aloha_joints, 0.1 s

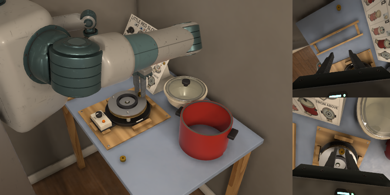R joints 77 9 -114 79 -99 63 -93, 600 6 95, 0 0 -100, -22 -98 0, 34. L joints 45 40 -56 99 58 -96 101, 584 271 149, 0 0 -100, 81 -58 0, 64. Torso joints 885. Base. Camera -251 -665 961, 62 46 -64, 58 -81 -2
[0.793, 0.705, -0.979, 1.734, 1.007, -1.673, 1.771, 0.50, 1.350, 0.152, -1.982, 1.375, -1.725, 1.095, -1.614, 0.26, 0.885, 0.000, 0.000, 0.000]

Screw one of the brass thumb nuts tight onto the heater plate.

[0.793, 0.705, -0.979, 1.734, 1.007, -1.674, 1.772, 0.50, 1.361, 0.148, -2.001, 1.376, -1.710, 1.081, -2.039, 0.26, 0.885, 0.000, 0.000, 0.000]
